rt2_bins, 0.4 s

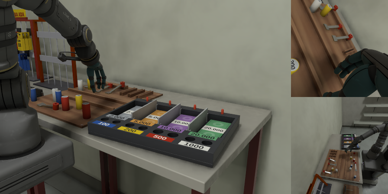R 393 36 81, 2 -5 -100, 92 38 0, 39, tips 13 12 104, 18 62 105, 3 64 105. Base. Camera -234 -670 324, 76 59 -29, 61 -79 -1

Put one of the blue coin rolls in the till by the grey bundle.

0 112 198 133 131 129 159 170 128 127 128 129 134 129 128 128 128 128 128 128
